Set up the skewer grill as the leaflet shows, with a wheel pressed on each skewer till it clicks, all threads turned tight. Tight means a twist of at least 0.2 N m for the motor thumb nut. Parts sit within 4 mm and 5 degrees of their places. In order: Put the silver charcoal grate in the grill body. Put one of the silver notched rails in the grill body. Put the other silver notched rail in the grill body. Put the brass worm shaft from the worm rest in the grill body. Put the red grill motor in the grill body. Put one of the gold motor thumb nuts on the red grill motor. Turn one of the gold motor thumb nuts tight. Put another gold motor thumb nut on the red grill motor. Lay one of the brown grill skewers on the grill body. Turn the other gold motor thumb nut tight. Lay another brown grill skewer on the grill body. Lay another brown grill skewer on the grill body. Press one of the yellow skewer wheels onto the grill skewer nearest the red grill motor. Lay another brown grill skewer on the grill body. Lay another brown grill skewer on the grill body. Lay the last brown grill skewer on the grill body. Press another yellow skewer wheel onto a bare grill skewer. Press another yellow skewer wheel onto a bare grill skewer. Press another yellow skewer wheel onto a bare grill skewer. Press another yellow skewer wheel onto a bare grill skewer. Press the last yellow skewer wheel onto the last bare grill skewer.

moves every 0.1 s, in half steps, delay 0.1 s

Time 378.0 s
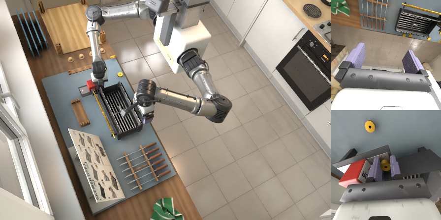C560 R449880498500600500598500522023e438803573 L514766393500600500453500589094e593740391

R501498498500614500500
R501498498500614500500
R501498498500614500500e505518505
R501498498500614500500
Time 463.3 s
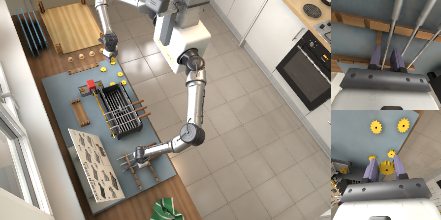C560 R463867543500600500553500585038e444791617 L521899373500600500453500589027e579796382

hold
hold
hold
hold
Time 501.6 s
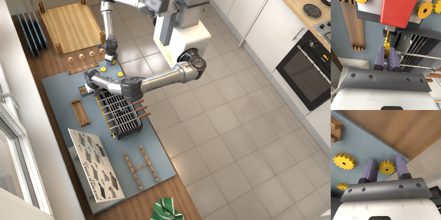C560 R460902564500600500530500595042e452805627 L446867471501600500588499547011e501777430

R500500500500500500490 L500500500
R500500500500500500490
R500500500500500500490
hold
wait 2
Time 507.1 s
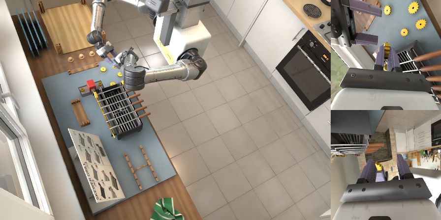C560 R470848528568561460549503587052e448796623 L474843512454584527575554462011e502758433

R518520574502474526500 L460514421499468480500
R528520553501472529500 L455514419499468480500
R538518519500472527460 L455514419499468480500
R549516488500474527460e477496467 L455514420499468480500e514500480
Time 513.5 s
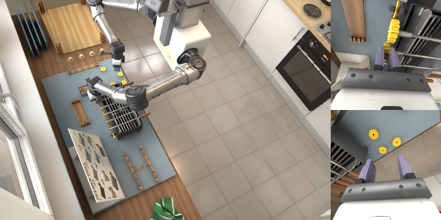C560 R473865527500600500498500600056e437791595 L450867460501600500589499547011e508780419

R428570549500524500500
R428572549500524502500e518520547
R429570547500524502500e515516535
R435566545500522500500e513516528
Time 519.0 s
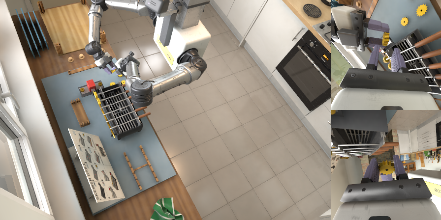C560 R470850506568560458552500585038e441802605 L475840502452582530570557457031e511764417

R503492495 L490520509e488512511
R501498498 L493514506
L494506501
L498502500500500500500
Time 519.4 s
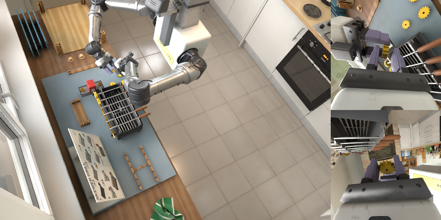C560 R471848505569557456554500584038e442802605 L473843504452582531569557456027e509766419

hold
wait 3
R498500500500500500514
hold
hold
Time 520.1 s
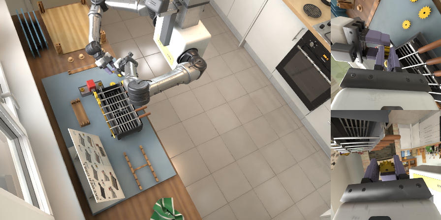C560 R471848505569557456554500584038e441802605 L473843504452582531569557457011e509767419

hold
hold
hold
hold
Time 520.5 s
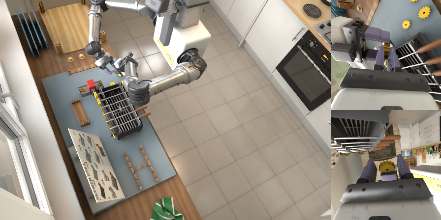C560 R471848505569557456554500584052e441802605 L473843504452582531569557456011e509767419

L502500500
R496498507500498500500 L502498493
R488496517499498502500 L502498485500496498500
R482498533500494506500e504484526 L499498471499490494500
R484502553501490512500e507476535 L493500456500484490500
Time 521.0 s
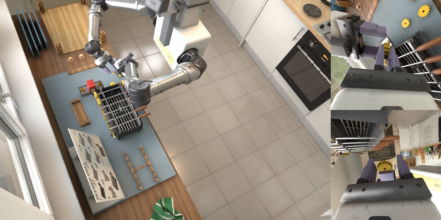C560 R469848507569558457553501585052e442802606 L473843502452583530571556458011e510766418

R495508569500484516500 L484504442500478485500
R508516581501478522500 L472510431500472482500
R521520575502474526500 L467514426499468480500
R532520554500472527500 L465514424499468480500
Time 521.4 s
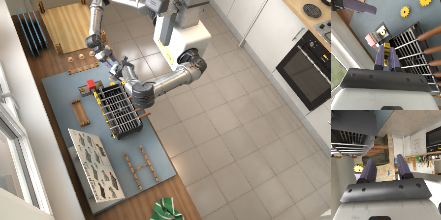C560 R470851524565569467539507592052e445797617 L468845488458588521584546473011e515762413

R544518520500472527460 L466514422499468480500
R557516488501474529460 L467514424499468480500
R565512463501474529460 L467514424497466480500
R570512450501474529460e466498403 L467514424497466480500
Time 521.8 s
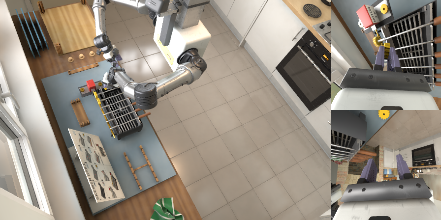C560 R481854523555581479518513597041e442797611 L461848472468594511594533494011e517760411

R570512443502474526460 L467514424499468480500
R572512441502472526500 L467514424499468480500e500510498
R572512443501472529500 L467516426499468480500e498514499
R570510443501474529500 L468518430499468480500e492520502
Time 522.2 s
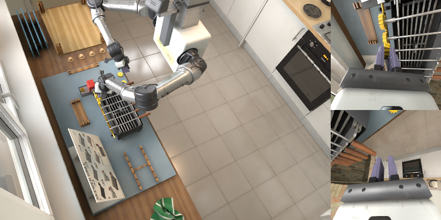C560 R494856513543590489499513599012e438797593 L455850458479598505597521513011e518762410

R570510443500474527500 L475526440499468480500
R570510441500474527500 L482536453497468480500
R572512443500474527500 L495550470498470482500e488556503
R570510443501474529500 L503558487498474484500
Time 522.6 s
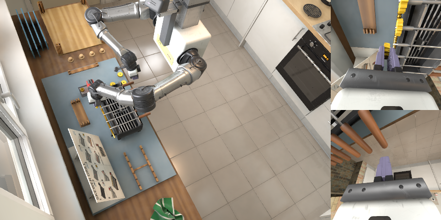C560 R508859501526597496478510597000e438798563 L450856447493600501593507535011e515767411

R568510444500474527500 L507556496499482488500
R563512445500476525500 L504542501499490494500
R549520451501478522500 L502526501500494498500
R532530457500482516500 L502512501
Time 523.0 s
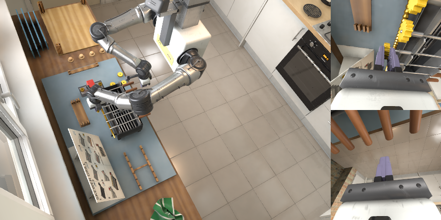C560 R522861490507600499460503592000e448798534 L451867446500600500589500546011e513777413

R511538468500490510500
R493542479500496506500
R486538487
R488528493
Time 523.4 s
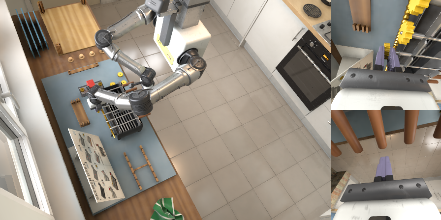C560 R523869483500600500454500589000e455800523 L452868446500600500589500547011e513778413

R493514498
R496504499
hold
hold
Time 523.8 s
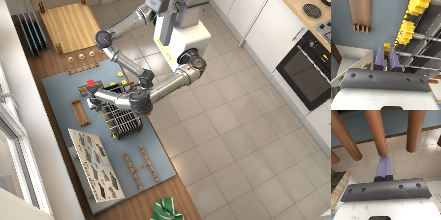C560 R522872483500600500454500589000e455802524 L452867446500600500589500546011e513778413

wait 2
R493500498 L508500506
R488502495 L516498513
R488502495 L520498514
R495500495 L519500512
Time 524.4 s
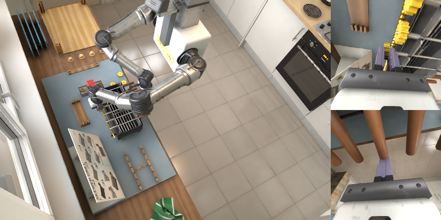C560 R520872482500600500454500589000e455802525 L454867448500600500589500546011e513778412

R497500497 L519500510
R498500499 L517500510
R493500496 L517502510501500498500
R486500493499500502500 L516504508503500495500
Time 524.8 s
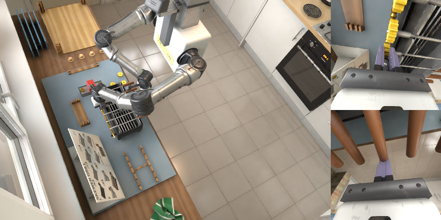C560 R520872482500600500454500589000e455802525 L457867449500600500589500546011e514777411

R481500490497500505500 L519506512504500493500
R476498487496500507500 L526508514506500490500
R474498486 L527508516505500488500e500504500
R471500484 L527508518e497504503
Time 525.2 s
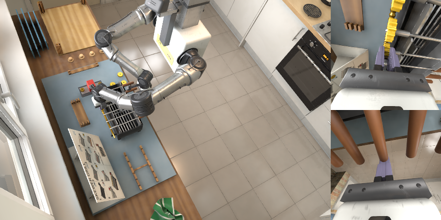C560 R520872482500600499452500588000e455801525 L458867449500600500588500547011e515777411

L527510518505502488500e497506503
R474500486 L527510516e500504500
R479498491499504504500 L520510514504500491500
R488498495 L511506510503500495500
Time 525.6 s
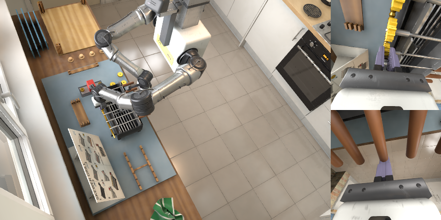C560 R520872482500600499452500588000e455801525 L458867449500600500588500547011e514776411

R496500499500502502500 L503504505501500498500
R504500501500500500500 L498502500500500500500
R509498504
R513496509500502500500 L496502499
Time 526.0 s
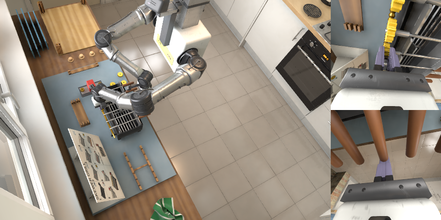C560 R520872482500600500453500588000e455802525 L458867450501600500589499547011e514776411

R510498522500506500500 L495502497
R505502538500510500540 L493500496
R493508562500518500540 L491502496
R477514580500526500540 L491502498
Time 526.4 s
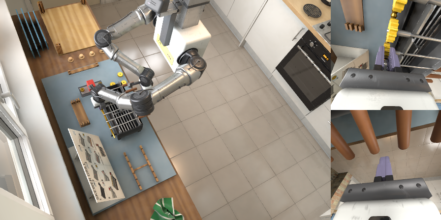C560 R521872489500600500460500592000e453803528 L456867449501600501588499547011e514777412

R462522596500532500540
R453526602502534500540 L496500499
R450526605502536500538e457514610
R448526604500536500500e464512618
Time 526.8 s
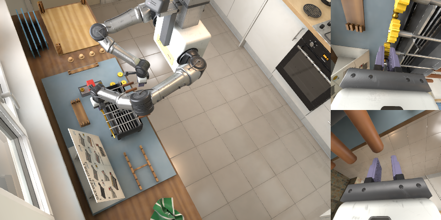C560 R514876507500600500479500598032e446806542 L456867449501600501588499547011e514777412

R444528597500536500500e470510627
R438530590500538500500e478504633
R424532575500538500500
R412536561500536500500
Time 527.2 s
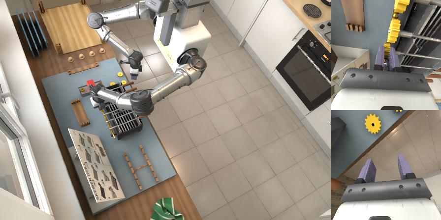C560 R502882527501600500506500600056e440808568 L456867449501600501588499547011e514777412

R404538547500534500500
R406538538502534500500e508492597
R418534527500528502500e514506581
R437530520500520502500e515510558
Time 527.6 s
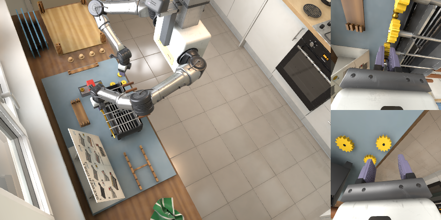C560 R483890536501600500531500595056e440806592 L456867449501600501588499547011e514777412

R464522511500512500500e507504529
R483514504500506500500
hold
hold
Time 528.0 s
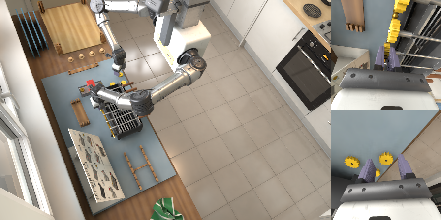C560 R477894538501600500538500593056e442807600 L456867449501600501588499547011e514777412

hold
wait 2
R498506500 L498500500
R498512500 L502500501
R498520500 L505500503
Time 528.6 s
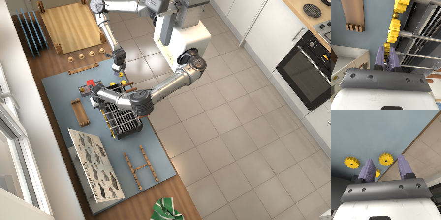C560 R477895538500600500538500593056e442807600 L456867449501600500589499547011e514777412

R498526499 L507502502
R500530498 L507502502
R500528500500500500460 L504502501498500500517
R500520502500500500460
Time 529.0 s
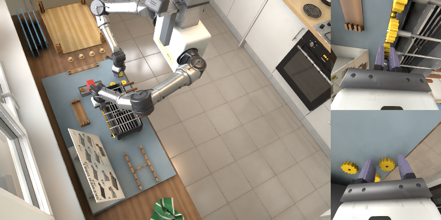C560 R476900538500600500538500593056e442810599 L457867449501600500588499547011e514777411

R499512502500500500460
R500504500
R500500500500500500460 L500500500
R500500500500500500461
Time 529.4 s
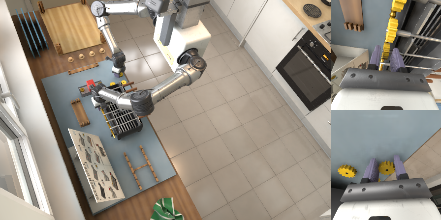C560 R476902538500600500538500593039e443812598 L458868449501600500588500547028e514777411

hold
R500500500
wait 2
R499494496500502498500 L500488500
R500488492497502497500 L500476502
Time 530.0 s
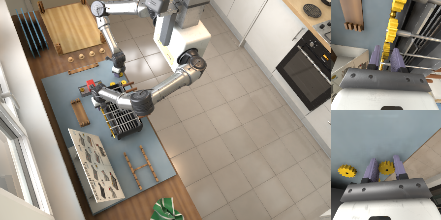C560 R476902538501600500538500593038e443812598 L458867449500600500588500547028e514776411

R500476482496502491500 L503460505501504504500
R499466471492502485500 L507452511501510506500e511462493
R497458462489504480500 L511448520500516510500
R496454458488504478500 L518454531501522512504
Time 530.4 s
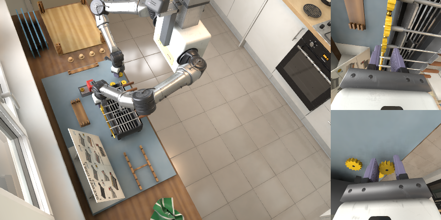C560 R476897534508600496539501592038e442809599 L458859451497600500590502543028e516771410

R497450455488504476500 L524466539502528516500
R499450453487504474500 L527474543501532520500
R496450451487504474500e492474492 L528478545501534520500
R496450451488506476500e492476492 L526478547501534520500
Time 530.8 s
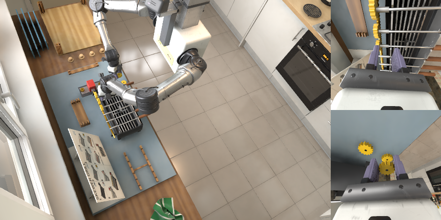C560 R475887524525596487542502591038e440804599 L463852459485599502596514523032e519765408

R496450451488506476500 L526478547501532520500
R499450453487504474500 L528478547501532520500
R497450453485504475500 L530478546501532520500
R497448453486504477500 L528476547501534522500e507490496
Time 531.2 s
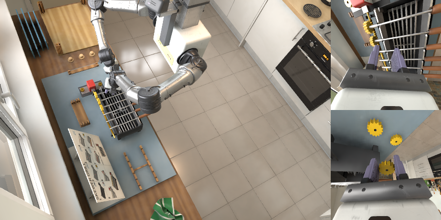C560 R475876515540589477546502589038e439800597 L469847468472596508596528501032e521761407

R497448455488506476500 L528476547501534522500e506490499
R501446456487504474500 L528476547503534520500
R504446458487504474500 L529478549503532520500
R508442459487504474500 L529478549501532520500
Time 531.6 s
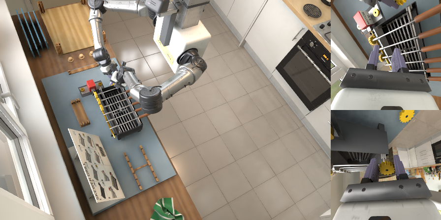C560 R474865505554578468549502587038e439801596 L475842478461590517588543479032e523759406

R509442461488506476500 L528480547501532520500
R509444463488506476500 L523482544500530518500
R508450467488504478500 L516494539501524514500
R506460474489502482500 L504506534500518510500
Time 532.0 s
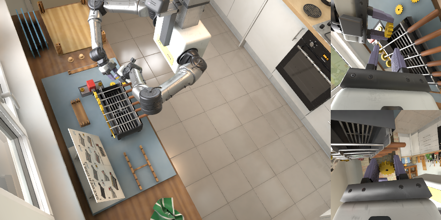C560 R476853497565564460552500585038e439803595 L480838488453584527575554461032e523761406

R503472481493502489500 L496518524500512506500
R501484489496502493500 L488522517501506504468
R501494496 L490520509
L493514506
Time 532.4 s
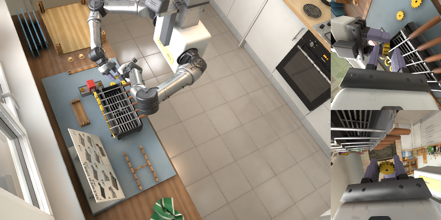C560 R477848494569557456553500585038e439804594 L479842492452582531569557456032e519765408

L496506501
R500500500 L498502500
hold
hold
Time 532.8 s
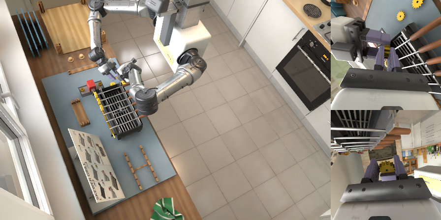C560 R477848494569557456553500585038e440805594 L478843493452582531569557456011e519767408

hold
hold
R500500500500500500514
hold
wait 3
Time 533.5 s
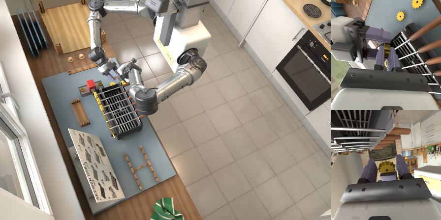C560 R477848494569557456553500585052e440805594 L478843493452582531569557456011e518767408

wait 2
R498500500 L502498500
R493498506 L502498493500498498500
R487496516500498502500e499486513 L502498485500496498500
R484498533500494506500 L499498471499490494500
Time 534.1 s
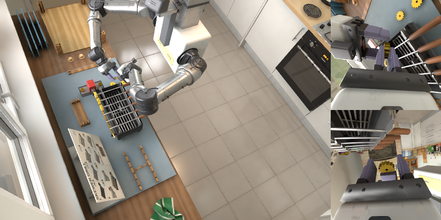C560 R476848495569557456553500585052e440805594 L479843492452582531570557457011e519767408

R484502553501490512500 L493500456500484490500
R495510571500484518500 L484504442500478485500
R506514581501478522500 L475510432500472484500
R520520573502474524500 L467514424497468480500
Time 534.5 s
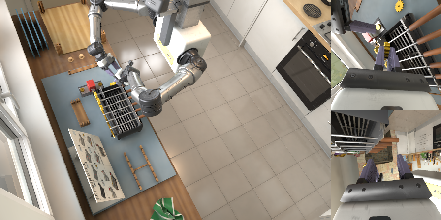C560 R474849506567564462545505589052e440801602 L477843482455586525579551466011e523764405

R532520554502474526500 L464516422499468480500e510474500
R545518522501472529460 L464514422499466480500e511488495
R555514488501472529460e482486445 L467514424499466480500e515512486
R565514463501472529460e475490409 L467514424499468478500e509518487
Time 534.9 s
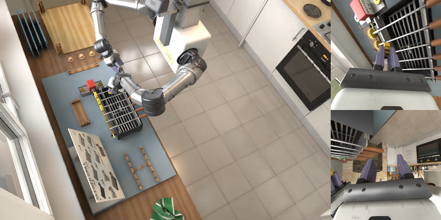C560 R481853515559577475526511596052e441798606 L469846467464592514591538486011e526760403

R569512448501474529460e478492386 L467516424497468480500e503510495
R572512443500474527460e485496374 L467514424497468480500e498506500
R572512443502474526500 L467516424499468480500e496508501
R572512443503474528500 L467516426499468480500
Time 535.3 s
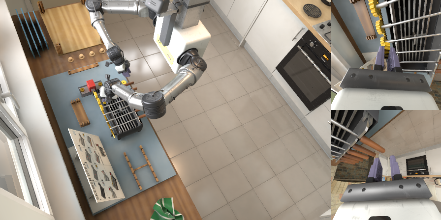C560 R496856505546587486505513599018e437796585 L463849451476597506597524507011e527763402

R570512443501474529500 L470518429499466480500
R570510443500474527500 L475524440499468480500
R570510443500472527500 L483538455499468480500
R572510441500472527500 L493550471498470482500e483552506
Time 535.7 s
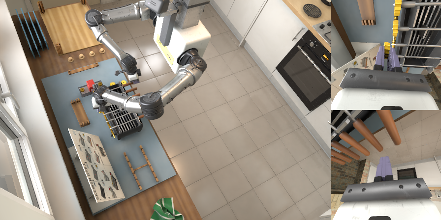C560 R512858491528596495481510598000e441795548 L456855436491600502594508533011e524769403

R572510443501474529500 L502558485499474486500
R568512444500476527500 L507554496500482490500
R563514445500476525500 L505542503499490494500
R549520451501478522500 L502526501499494496500
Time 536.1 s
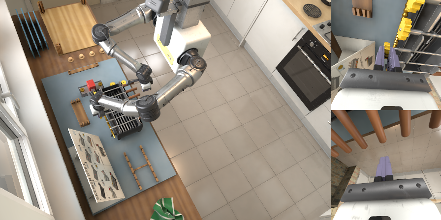C560 R526861480509600499462504592000e455794522 L457866435500600500589500546011e521778405

R531530457500484516500
R511538468499490511500
R493542479500494506500 L499500502
R485536489
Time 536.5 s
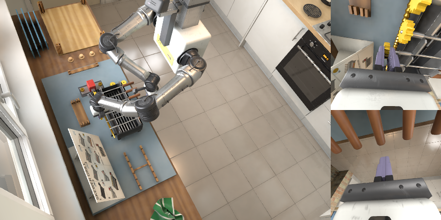C560 R530868473500600500454500589000e463796513 L457867435500600500588500547011e520779405

R486526493
R493514496
R498506499
hold
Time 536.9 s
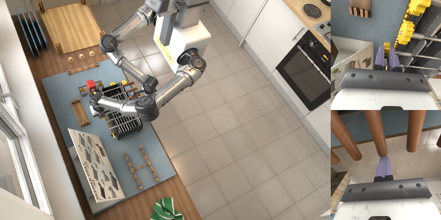C560 R528872472500600500453500588000e463798513 L457867435500600500588500547011e520779405

hold
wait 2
R493500496 L510498506
R488500493 L519498512
R488498493 L522498513
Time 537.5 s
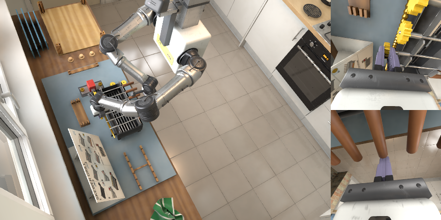C560 R527872471500600500453500588000e463798514 L458867436500600500588500547011e521779405

L519500510
R496500499 L517500510
R496502499 L517500510
R491500496498500500500 L517502510501500498500
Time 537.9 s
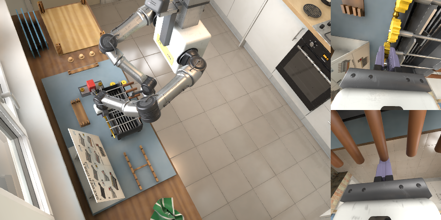C560 R525872470500600500453500589000e463797514 L462867438500600500588500547011e522777404

R488500493499500502500 L518504508503500495500
R481500490497500505500 L521506511504500493500e500498500
R476500487498502507500 L526508514504500491500
R472500486496502507500 L527508516505502488500
